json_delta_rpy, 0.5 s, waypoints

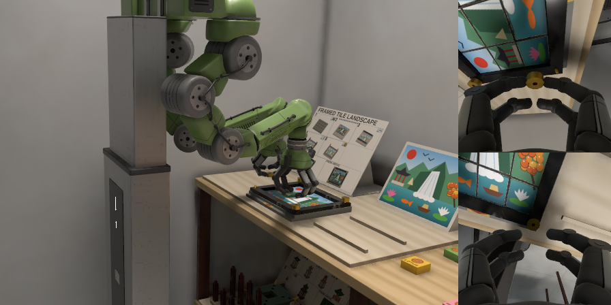R 341 -136 93, 0 0 -100, 34 -94 0, 34, tips 19 -25 131, 18 25 131, -18 25 131, -18 -25 130. L 400 115 95, 9 36 -93, -97 22 -1, 21, tips 19 18 130, 18 -18 130, -18 -11 128, -18 11 128. Base. Camera -560 -1414 581, 45 86 -22, 89 -46 3

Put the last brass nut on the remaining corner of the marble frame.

{"right": {"position": {"x": -1.5, "y": 1.2, "z": 0.2}, "rotation": {"roll": 0.2, "pitch": 0.4, "yaw": 0.3}, "thumb": {"thumb_x": 0.0, "thumb_y": 0.1, "thumb_z": 0.0}, "index": {"index_x": 0.0, "index_y": -0.1, "index_z": 0.1}, "middle": {"middle_x": 0.0, "middle_y": 0.1, "middle_z": 0.7}, "ring": {"ring_x": 0.0, "ring_y": -0.1, "ring_z": 0.7}}, "left": {"position": {"x": -44.9, "y": 30.4, "z": -12.0}, "rotation": {"roll": 0.5, "pitch": 0.3, "yaw": 12.8}, "grip": 0.05, "thumb": {"thumb_x": 0.0, "thumb_y": -4.0, "thumb_z": -2.0}, "index": {"index_x": 0.0, "index_y": 5.6, "index_z": -2.0}, "middle": {"middle_x": 0.0, "middle_y": -0.1, "middle_z": -0.5}, "ring": {"ring_x": 0.0, "ring_y": 0.1, "ring_z": -0.5}}, "base": {"forward": -0.1, "left": -0.1, "turn_left": 0.0}}
